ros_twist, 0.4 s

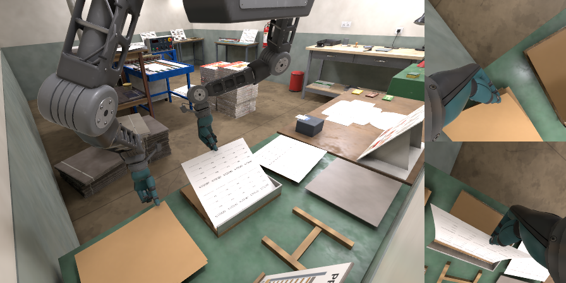R 126 28 997, -83 4 -56, 55 -13 -83, 0, tips 15 39 126, 16 53 126, 6 44 66, -10 42 59. L 129 303 887, -82 3 -57, -57 -6 82, 0, tips 15 -39 126, 17 -52 126, 7 -44 75, -10 -40 66. Base. Camera -438 484 1465, 67 -53 -51, -64 -77 -4

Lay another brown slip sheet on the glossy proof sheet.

right_twist: {linear: {x: 0.065, y: -0.001, z: -0.194}, angular: {x: 0.00, y: 0.00, z: 0.00}}
right_gripper: {position: 0.000}
right_thumb: {thumb_x: 0.000, thumb_y: 0.000, thumb_z: 0.000}
right_index: {index_x: 0.000, index_y: 0.000, index_z: 0.000}
right_middle: {middle_x: 0.000, middle_y: 0.000, middle_z: 0.000}
right_ring: {ring_x: 0.000, ring_y: 0.000, ring_z: 0.000}
left_twist: {linear: {x: 0.013, y: 0.001, z: 0.048}, angular: {x: 0.00, y: 0.00, z: 0.00}}
left_gripper: {position: 0.000}
left_thumb: {thumb_x: 0.002, thumb_y: -0.013, thumb_z: -0.002}
left_index: {index_x: 0.001, index_y: 0.012, index_z: -0.006}
left_middle: {middle_x: 0.000, middle_y: 0.000, middle_z: -0.013}
left_ring: {ring_x: 0.000, ring_y: 0.000, ring_z: -0.012}
cmd_vel: {linear: {x: 0.000, y: 0.000}, angular: {z: 0.000}}
